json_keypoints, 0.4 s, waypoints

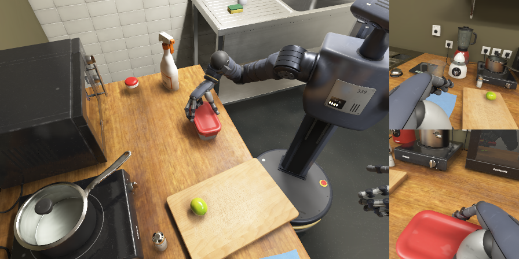R 322 -466 68, 36 36 -86, 71 -70 1, 94, tips 18 -10 124, 24 100 126, 7 98 126, -10 43 56, -22 41 51. L 505 48 259, 1 -76 -65, -95 20 -24, 96, tips 15 12 123, 21 -106 124, 4 -106 125, -13 -107 122, -28 -104 102. Camera 927 -185 782, -56 -30 -77, -45 89 -1
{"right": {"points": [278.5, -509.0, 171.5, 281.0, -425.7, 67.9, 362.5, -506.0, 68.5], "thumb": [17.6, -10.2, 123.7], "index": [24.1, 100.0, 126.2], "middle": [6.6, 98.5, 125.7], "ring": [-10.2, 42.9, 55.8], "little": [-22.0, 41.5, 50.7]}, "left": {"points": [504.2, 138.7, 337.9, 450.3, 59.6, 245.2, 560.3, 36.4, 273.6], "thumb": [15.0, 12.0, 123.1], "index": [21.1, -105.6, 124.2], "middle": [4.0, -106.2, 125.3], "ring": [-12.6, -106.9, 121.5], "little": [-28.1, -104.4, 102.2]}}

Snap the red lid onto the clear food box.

{"right": {"points": [279.4, -507.8, 155.2, 286.9, -429.6, 51.2, 358.8, -501.0, 52.2], "thumb": [10.6, 12.8, 127.7], "index": [24.1, 90.9, 128.2], "middle": [6.2, 84.7, 125.4], "ring": [-10.3, 43.1, 55.6], "little": [-21.5, 41.5, 50.7]}, "left": {"points": [505.2, 137.6, 338.0, 451.1, 58.6, 245.3, 561.2, 35.3, 273.5]}}
